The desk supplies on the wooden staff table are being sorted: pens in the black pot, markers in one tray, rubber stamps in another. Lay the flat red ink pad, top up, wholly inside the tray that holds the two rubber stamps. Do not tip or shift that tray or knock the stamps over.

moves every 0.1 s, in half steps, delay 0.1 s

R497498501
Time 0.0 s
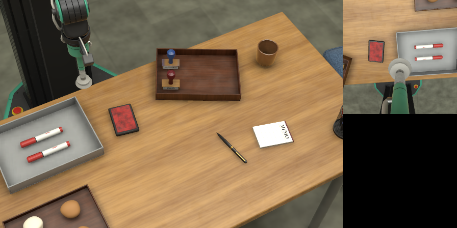C554 R445800492499600500411500454040e425677547

R501506506
R509518512
R519536523
R529554532
R539568540
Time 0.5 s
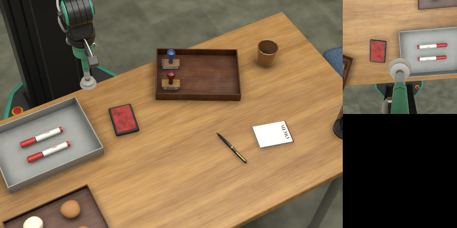C554 R448805495499600501411500454040e427679546

R544576543
R544580546
R543580545
R540584541
R536588537
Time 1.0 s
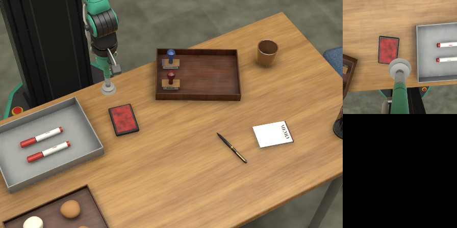C554 R460826506499600501411499454040e437689544

R529592532499500497500
R524594526
R516592519
R509586512
R506566506
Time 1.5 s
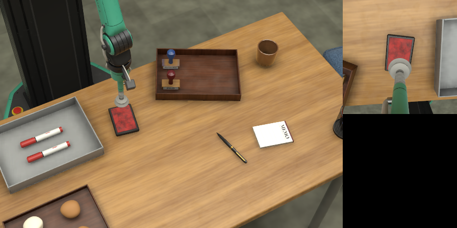C554 R467851513499600501411500454040e447709541

R501546503
R499526502
hold
R497500501498500499500
hold
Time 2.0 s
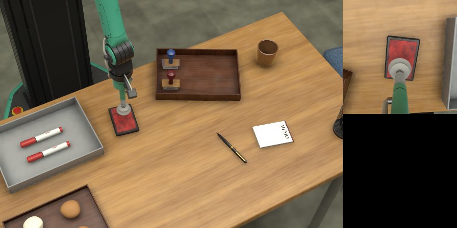C554 R467860514500600500411500454040e449719540

hold
R497506501
R497520501
R497536501
R497548501
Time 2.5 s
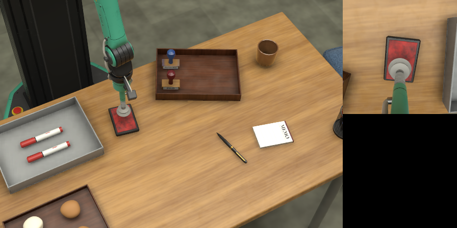C554 R467863514500600500411500454040e449720540

R497546501
R497534501
R498522499
R499520502
R499514502
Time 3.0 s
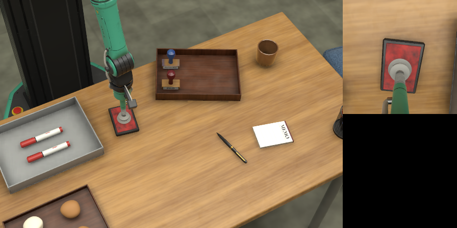C554 R467873514500600500411500454040e449730539

hold
R497502501
R497502501500500500460
hold
hold
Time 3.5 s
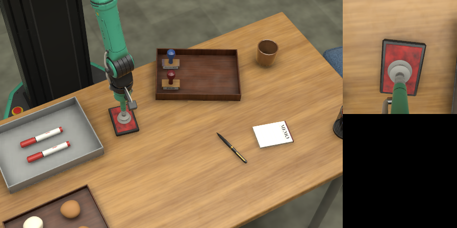C554 R467874514500600500411500454040e449732539

hold
hold
hold
hold
hold
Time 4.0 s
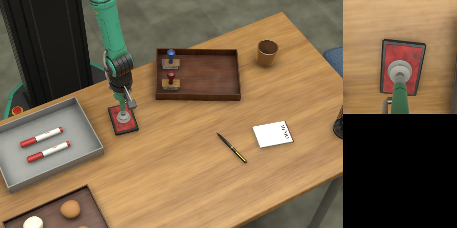C554 R467874514500600500411500454000e449733539

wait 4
R499500497
R500500496
hold
hold
R499498497
R498484499
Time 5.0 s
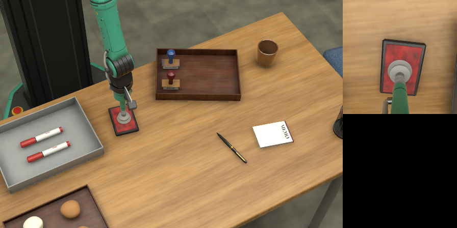C554 R467874514500600500411500454000e449733539

R498466499
R501442498
R502420501
R515406507502502501500
R526406519502506501500
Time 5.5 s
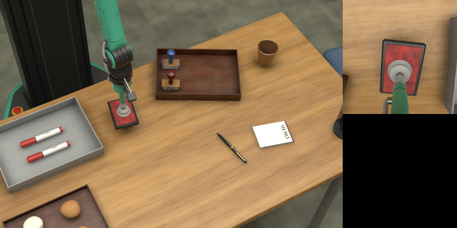C554 R467862514500600499411500454000e449721540

R547420531502508501500
R564438544503508499500
R580462554503508499500
R585480560502508501500
R585494560500508500500
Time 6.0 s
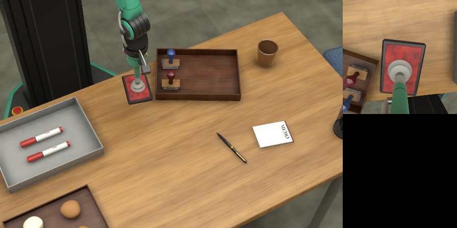C554 R481844524500600500409500460000e455705550

R588498559501510498500
R587500561501510498500
R587500561501510498500
R587500561501508498500
R587500561501508498500
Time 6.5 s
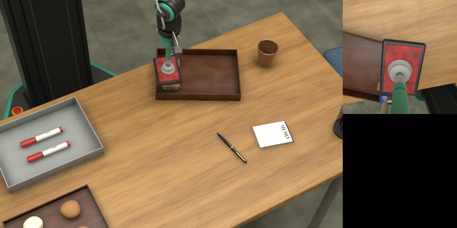C554 R504843540499600499405499468000e468708562

R587500561501510498500
R585502560501510498500
R576516552501508498500
R563530543501508498500
R538534526501508498500
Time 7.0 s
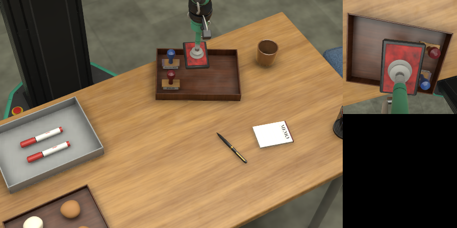C554 R526844556499600499403499476000e477717574

R520530510501506498500
R506518501
R501506498
hold
hold
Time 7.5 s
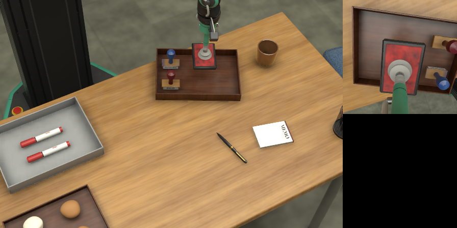C554 R532850560500600500402500480000e479725576

R502518497
R502538497
R502562497
R504574498
R501574498
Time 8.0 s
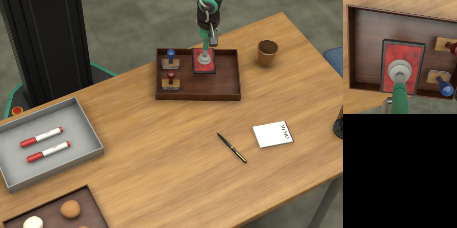C554 R532857560499600500402499480000e480732576

R503558499
R503540499
R501526498
R501518498
R502514497
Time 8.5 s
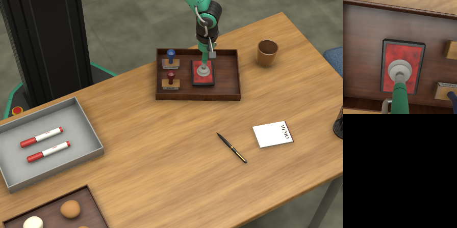C554 R532872560500600500402500480000e478748576

R501510498
hold
hold
R500506500501500498530
hold
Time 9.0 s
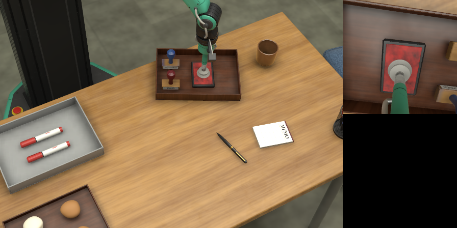C554 R532873560500600499402500480000e478750577

hold
hold
R498500499
R496486500
R496474500
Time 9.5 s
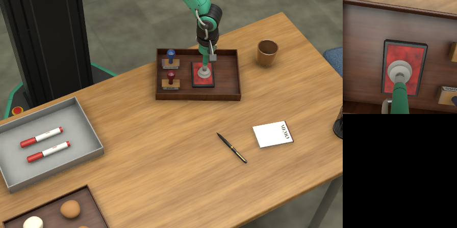C554 R533874559500600500402500480040e478749576

R496456500
R496438500
R500416500
R496408502
R496410502
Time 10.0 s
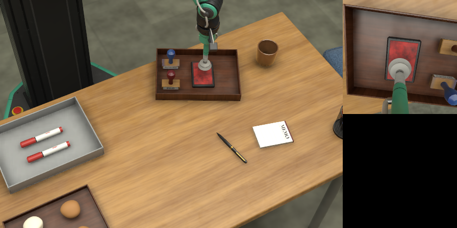C554 R533858559501600500402501480040e479734576

R494424501501500503500
R497444501
R497464501
R497482501
R497492501
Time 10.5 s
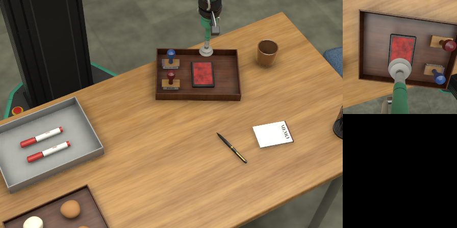C554 R532843559500600500402500480040e478718576

hold
hold
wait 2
R496498502
R495496504
hold
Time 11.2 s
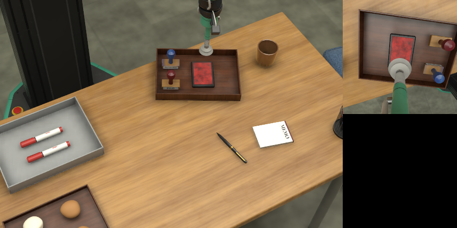C554 R532843560500600500402500480040e478717576

hold
hold
hold
hold
hold
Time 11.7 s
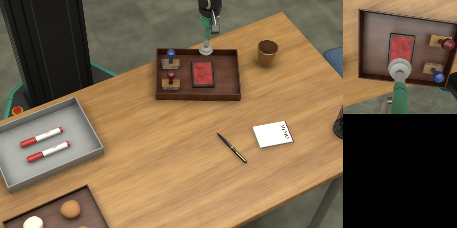C554 R532842560500600500402500480040e478717576

hold
hold
hold
hold
hold
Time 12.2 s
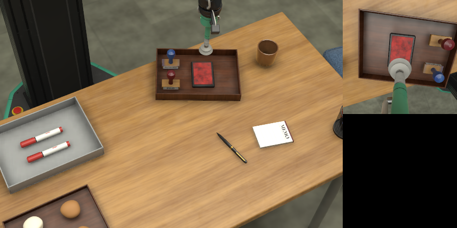C554 R532842560500600500402500480040e478717576

done
